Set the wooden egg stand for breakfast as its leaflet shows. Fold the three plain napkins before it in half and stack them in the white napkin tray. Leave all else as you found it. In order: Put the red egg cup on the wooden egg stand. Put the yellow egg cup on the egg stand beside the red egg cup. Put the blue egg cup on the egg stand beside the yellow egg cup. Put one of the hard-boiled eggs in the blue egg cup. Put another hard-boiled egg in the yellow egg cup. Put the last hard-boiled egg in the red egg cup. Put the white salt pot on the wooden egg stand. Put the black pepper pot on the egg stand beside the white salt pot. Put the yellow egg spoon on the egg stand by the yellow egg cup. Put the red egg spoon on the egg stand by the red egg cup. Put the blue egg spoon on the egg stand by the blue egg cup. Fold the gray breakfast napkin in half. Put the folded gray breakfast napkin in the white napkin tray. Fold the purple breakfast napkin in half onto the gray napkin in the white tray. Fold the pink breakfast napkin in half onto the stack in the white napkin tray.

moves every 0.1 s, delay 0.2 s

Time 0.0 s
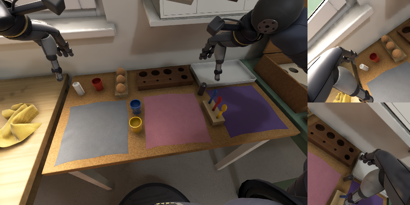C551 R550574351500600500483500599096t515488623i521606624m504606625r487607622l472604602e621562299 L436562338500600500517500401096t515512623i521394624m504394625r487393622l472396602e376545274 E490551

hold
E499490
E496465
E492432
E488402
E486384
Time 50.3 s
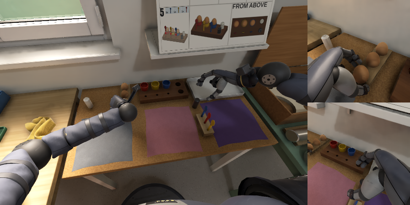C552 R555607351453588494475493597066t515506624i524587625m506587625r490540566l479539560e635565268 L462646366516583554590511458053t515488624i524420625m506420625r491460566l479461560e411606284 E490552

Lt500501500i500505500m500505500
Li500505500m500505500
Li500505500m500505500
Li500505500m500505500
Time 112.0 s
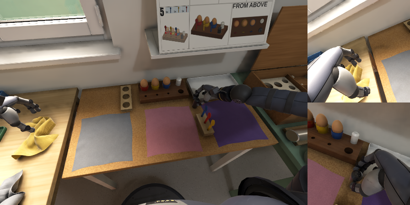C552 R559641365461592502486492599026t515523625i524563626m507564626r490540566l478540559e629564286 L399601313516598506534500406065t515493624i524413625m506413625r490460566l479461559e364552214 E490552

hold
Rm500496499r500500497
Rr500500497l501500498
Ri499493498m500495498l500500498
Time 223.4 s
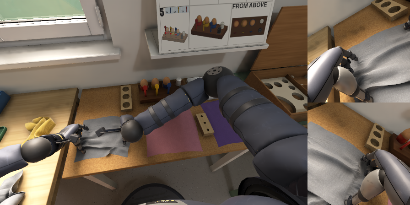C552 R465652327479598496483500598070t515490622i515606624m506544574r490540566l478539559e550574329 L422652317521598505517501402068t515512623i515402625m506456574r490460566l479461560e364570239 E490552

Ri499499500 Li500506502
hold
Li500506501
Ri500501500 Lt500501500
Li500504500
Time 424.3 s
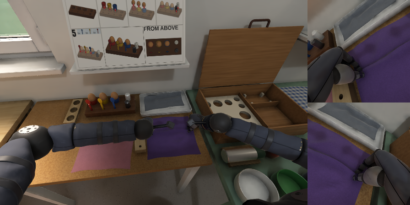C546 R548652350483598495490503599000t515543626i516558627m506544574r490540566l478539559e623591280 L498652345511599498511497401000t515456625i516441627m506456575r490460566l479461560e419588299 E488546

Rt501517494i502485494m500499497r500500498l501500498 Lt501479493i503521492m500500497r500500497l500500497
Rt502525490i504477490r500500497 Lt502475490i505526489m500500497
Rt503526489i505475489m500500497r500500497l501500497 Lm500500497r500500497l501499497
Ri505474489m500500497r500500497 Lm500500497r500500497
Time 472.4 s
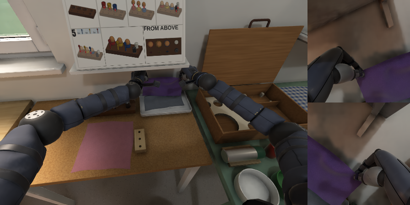C546 R541617413482584550479447582000t515546625i516558627m507545563r490543556l478542551e603594305 L492616409524578558511557419000t516454625i516442626m506455563r490457556l478458551e427578304 E488546

R500499500 L500503497498500500500
hold
hold
hold
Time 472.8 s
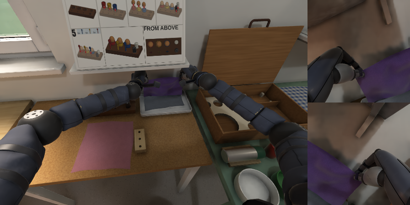C546 R541617414482584551479446582000t515546625i516558627m507545563r490543556l478542551e603594305 L492618408524580556511555417000t516454625i516442626m506455563r490457556l478458551e427578304 E488546

hold
hold
L501500499
hold
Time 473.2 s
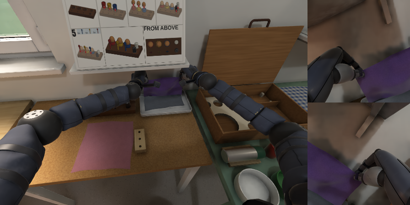C546 R541617414482584551479446582000t515546625i516558627m507545563r490543556l478542551e603594305 L492618408524580555511555417000t516454625i516442626m506455563r490457556l478458551e427578304 E488546

L500500500
hold
hold
hold
hold
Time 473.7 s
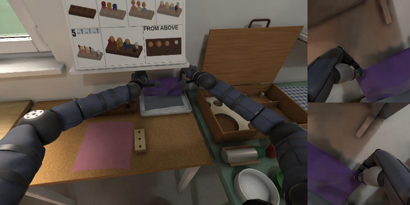C546 R541617414482584551479446582000t515546625i516558627m507545563r490543556l478542551e603594305 L492618408524580555511555417000t516454625i516442626m506455563r490457556l478458551e427578304 E488546

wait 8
R500501500 L500501499
R500503499499500500500 L500502499499500500500
R500504499 L500503499498500499500
R500505499498500499500 L500504498498500499500
R500507498497500499500 L500505497497500500500
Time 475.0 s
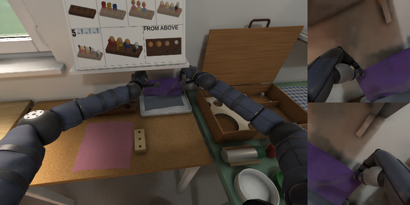C546 R541618413482585550479447582000t515546625i516558627m507545563r490543556l478542551e603594305 L492619407524580554511553416000t516454625i516442626m506455563r490457556l478458551e427578304 E488546

R500507497497500499500 L500505497496500500500
R501506497497500499500 L501504497497500500500
R501506497497500499500 L500505496497500500500
R500506497497500499500 L500506496496500499500
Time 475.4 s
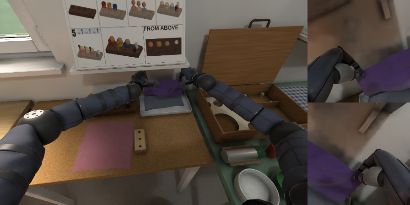C546 R541621412483587546479451585000t515546625i516558627m507545563r490543556l478542551e603593305 L492621406524583551511550414000t516454625i516442626m506455563r490457556l478458551e427578304 E488546

R500507498497500499500 L500507498497500499500
R500507499497500499500 L500507499497500500500
R500507499497500500500 L500508499497500500500
R500507498497500500500 L500507499498500500500
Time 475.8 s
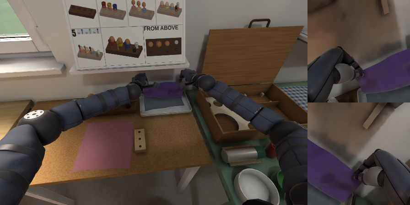C546 R541624411485589542478455587000t515546625i516558627m507545563r490543556l478542551e603593306 L492624405525585546511545411000t516454625i516442626m506455563r490457556l478458551e427578304 E488546

R500506498 L500506499
R500505498 L500504499499500500500e502499501
L500503499e500497500
R500501500
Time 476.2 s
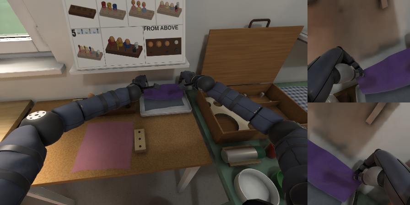C546 R541627410485591540478458588000t515546625i516558627m507545563r490543556l478542551e603593306 L492627404525586544511543410000t516454625i516442626m506455563r490457556l478458551e428579304 E488546

L500500499
hold
hold
R500500499
hold
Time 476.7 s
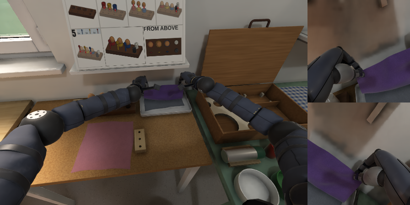C546 R541627411485590540478458588000t515546625i516558627m507545563r490543556l478542551e603593306 L492627404525586544511543410000t516454625i516442626m506455563r490457556l478458551e428579304 E488546

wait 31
R500500500499500500500
R500500499 L500501499499500499500
R500502497 L500502497
R500504495499500499500 L501504495499500500500
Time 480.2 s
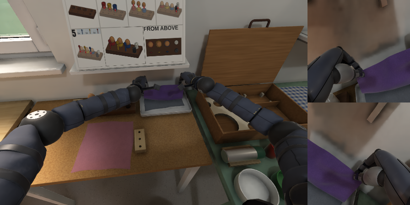C546 R541628410485591539478458588000t515546625i516558627m507545563r490543556l478542551e603593306 L492627404525586544512542410000t516454625i516442626m506455563r490457556l478458551e427579304 E488546

R501504494498501499500 L501505493498499500500
R501504492498501500500 L501506492498499500500
R501505491498501500500e502505495 L501506491498500500500
R501506491497501499500 L501506490497500500500
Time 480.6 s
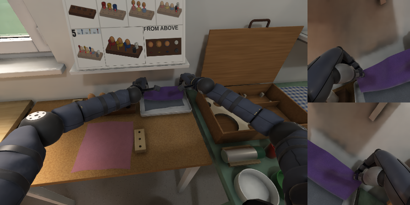C546 R542629408486592537478460589000t515546625i516558627m507545563r490543556l478542551e604594305 L493629401525587542513540409000t516454625i516442626m506455563r490457556l478458551e427580304 E488546

R500507490497501499500 L501507490497500500500
R502507490497501499500 L502508490497500499500
R501507490497501499500 L502508490497500499500
R501507490497501499500 L502507489497500500500
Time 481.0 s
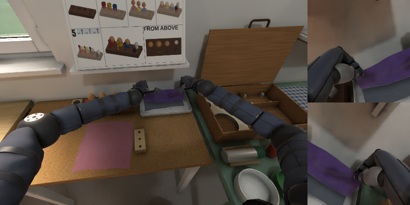C546 R542632404487593534480464591000t515546625i516558627m507545563r490543556l478542551e605595303 L493632397526589539513537408000t516454625i516442626m506455563r490457556l478458551e425581303 E488546

R501508490497501500500 L501507490497500500500
R501508490498502500500 L501508491497500500500
R501508491498502499500 L501509491497500499500e497499499
R501508491497501499500 L501509491497500499500
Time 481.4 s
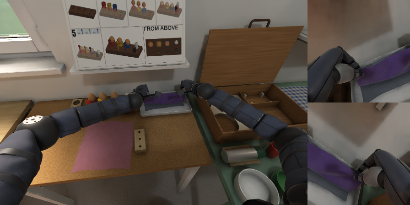C546 R543636399488595530481468593000t515546625i516558627m507545563r490543556l478542551e606596301 L494636392526590535513532406000t516454625i516442626m506455563r490457556l478458551e424583302 E488546

R501509491497501500500 L501508492498500500500
R501509492497502500500 L502508492498500500500
R501508494 L501508493498500500500
R501508494498501499500 L500509494498500500500
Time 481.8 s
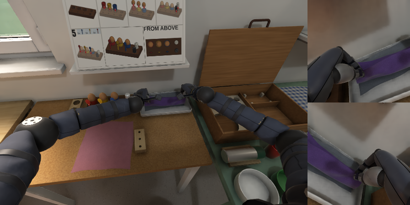C546 R543640395490596527483472594000t515546625i516559627m507545563r490543556l478542551e607597299 L495640389527591532513529405000t516454625i516442626m506455563r490457556l478458551e423583302 E488546

R501508494498501499500 L500509495498500500500
R500508495498501500500 L501507495498500500500
R500507496498501500500 L501506496498500500500
R500505497 L501505497
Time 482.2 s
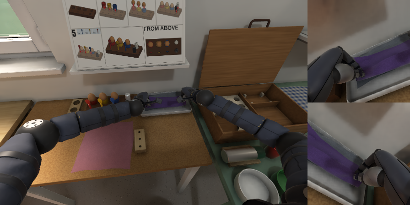C546 R544643392491597524485475596000t515546625i516559627m507545563r490543556l478542551e607598298 L495644386527592529513526404000t516454625i516442626m506455563r490457556l478458551e423585301 E488546

R500503499 L500503498
R500501499500501500500 L500502499
hold
hold
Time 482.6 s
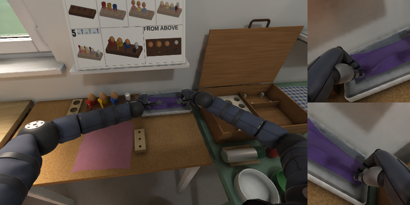C546 R544645391491597523486476596000t515546625i516559627m507545563r490543556l478542551e607598298 L495646385527592528513525404000t516454625i516442626m506455563r490457556l478458551e423586301 E488546

hold
hold
hold
hold
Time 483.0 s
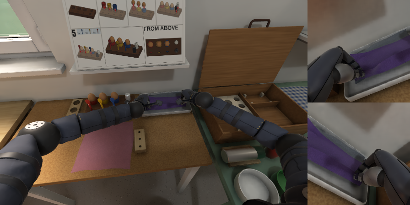C546 R544645391491597523486476596000t515546625i516559627m507545563r490543556l478542551e607598298 L495646385527592527513525404000t516454625i516442626m506455563r490457556l478458551e423586301 E488546

L500499500
R500498501 L500498501
R499496502501499500500 L499497502
R499495503 L499495503501500500500
R499492505501499500500 L499492504502500500500
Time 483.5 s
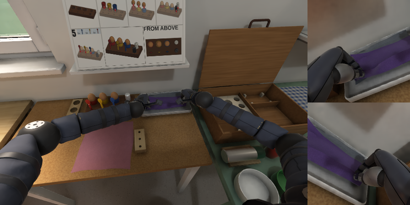C546 R544644392491597523486476596000t515546625i516559627m507545563r490543556l478542551e607598298 L495645385527592528513525404000t516454625i516442626m506455563r490457556l478458551e423586301 E488546

R499490507502499500500 L499489506502500500500
R499489507503498500500 L499488508502500500500
R499488508503498501500 L499488508503500500500
R500487509503498501500 L499487509504500500500e500494502
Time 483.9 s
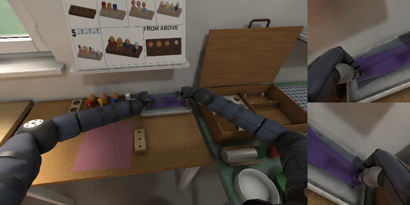C546 R543640395491596526484473595000t515546625i516559627m507545563r490543556l478542551e607597299 L495641388527591530513528405000t516454625i516442626m506455563r490457556l478458551e423584301 E488546

R499486510504498501500 L498486510504500500500e501491504
R499487510504498501500 L498487510504500501500e502494503
R498487510505498501500 L499487509504500501500e502497502
R498486510505498501500 L499487509505500501500e501497501
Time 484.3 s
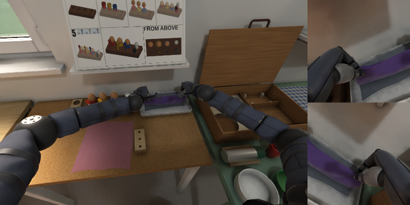C546 R543635399488594531481468593000t515546625i516558627m507545563r490543556l478542551e606595301 L494635392526590536513533407000t516454625i516442626m506455563r490457556l478458551e423581303 E488546

R499487510505498501500 L498487510505500501500
R499487510505499501500 L498488510505500500500
R499488510505499501500 L499488510505500500500
R498488509504499501500 L499489509505500500500
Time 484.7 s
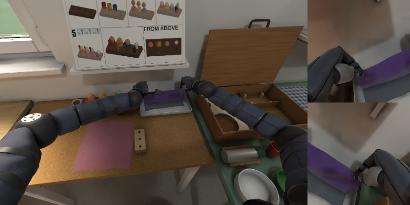C546 R542629404486592538480460589000t515546625i516558627m507545563r490543556l478542551e606594302 L493629397525587542513540409000t516454625i516442626m506455563r490457556l478458551e424580303 E488546

R498489509504499501500 L499489509505500501500
R499489509505499501500 L498490509505500501500
R499489509505499501500 L498490509505501500500
R498489509505499501500 L498491508504501500500
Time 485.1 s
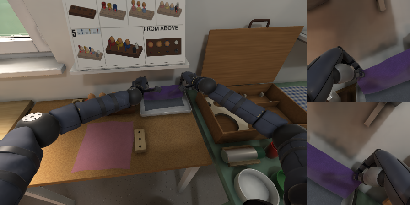C546 R542624408484589543479454586000t515546625i516558627m507545563r490543556l478542551e605594303 L493624402524584548512547413000t516454625i516442626m506455563r490457556l478458551e425580304 E488546

R498490510504500501500 L498491508504500501500
R499491509503500501500 L499492508504500501500
R499493508503500501500 L500493507503500500500
R499495508503500501500 L499494506503500500500
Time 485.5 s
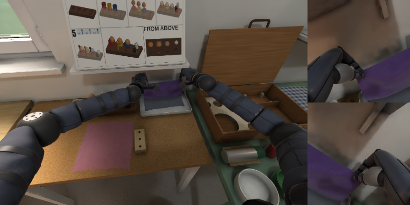C546 R541619413483586548479449583000t515546625i516558627m507545563r490543556l478542551e603594305 L492621405524581553511552415000t516454625i516442626m506455563r490457556l478458551e426580304 E488546

R499495508503500501500 L499495506503500500500
R499496506 L499497505502500500500e503497502
R499497504501500500500 L499498504
R500498502501500500500 L500498502501500500500
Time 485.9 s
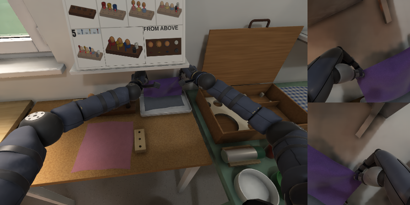C546 R540617416482584552480445581000t515546625i516558627m507545563r490543556l478542551e601594306 L492619408524579556511555417000t516454625i516442626m506455563r490457556l478458551e427579304 E488546

R500499501 L500499500
hold
hold
hold
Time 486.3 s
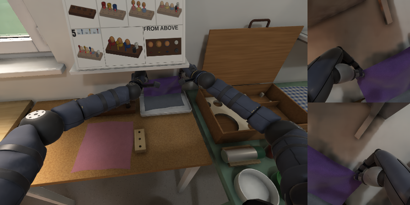C546 R540616417481583552480445581000t515546625i516558627m507545563r490543556l478542551e601594307 L492618409524579557511556418000t516454625i516442626m506455563r490457556l478458551e427579304 E488546

hold
hold
hold
hold
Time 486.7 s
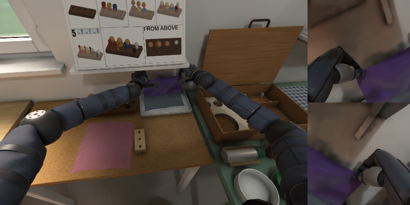C546 R540617417482583552480445581000t515546625i516558627m507545563r490543556l478542551e601594307 L492618409524579557511556418000t516454625i516442626m506455563r490457556l478458551e427579304 E488546

hold
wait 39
R500501499 L500500500
R500503498499500500500 L500501500499500500500
R500505498498500500500 L500502500498500500500
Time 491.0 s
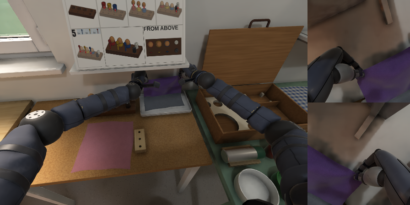C546 R540617417482583552480445581000t515546625i516558627m507545563r490543556l478542551e601594307 L492618409524579557511556418000t516454625i516442626m506455563r490457556l478458551e427579304 E488546

R501506498498500499500 L500503499498500500500
R501507497497500499500 L500504499497500500500
R501507495497500499500 L500505498496500500500
R501507495497500499500 L501506498496500499500
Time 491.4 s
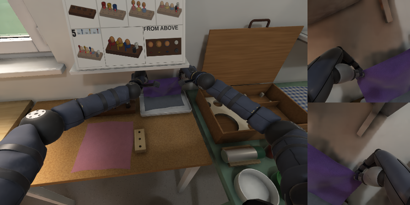C546 R541619416482585550479447582000t515546625i516558627m507545563r490543556l478542551e601594307 L492619409524580554511553416000t516454625i516442626m506455563r490457556l478458551e428578305 E488546

R500508496496500499500 L501507499497500499500
R500507498496500499500 L500507500497500500500
R499507500497500499500 L500507501497500500500
R499508501497500499500 L499507502497500500500
